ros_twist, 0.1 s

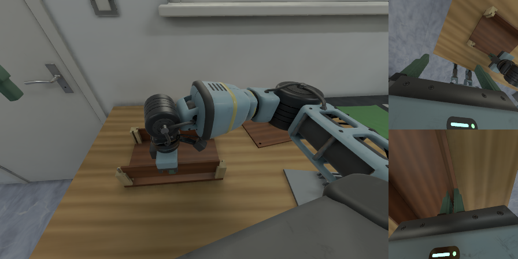R 420 -29 88, -1 1 -100, -97 23 1, 5. L 454 240 374, 0 0 -100, 0 -100 0, 110. Base. Head -18 45. Camera 187 -25 484, 67 -22 -71, -31 -95 0

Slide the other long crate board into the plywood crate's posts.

right_twist: {linear: {x: 0.000, y: 0.000, z: -0.028}, angular: {x: 0.00, y: 0.00, z: 0.00}}
right_gripper: {position: 0.000}
left_twist: {linear: {x: 0.000, y: 0.000, z: 0.000}, angular: {x: 0.00, y: 0.00, z: 0.00}}
left_gripper: {position: 0.110}
cmd_vel: {linear: {x: 0.000, y: 0.000}, angular: {z: 0.00}}
head: {pan: 0.00, tilt: 0.00}
